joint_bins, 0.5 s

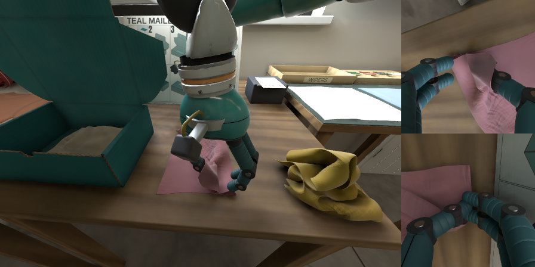R joints 89 24 -68 42 78 -80 51, 627 -103 19, 0 0 -100, 96 -28 0, 0, tips 0 -4 143, 12 1 145, -12 0 144. L joints 130 15 -123 104 -64 29 145, 326 -79 38, -10 -13 -99, 59 79 -16, 34, tips 0 26 145, 12 -26 146, -12 -25 146. Torso joints 446. Base. Head -12 38. Camera 190 -18 240, 77 -16 -61, -21 -98 0

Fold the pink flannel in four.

130 130 129 133 128 125 131 0 128 113 135 128 142 134 128 141 133 134 132 135 132 128 142 108 70 128 127 128 128 128 128 128 129 128 128 128 128 128 128 128
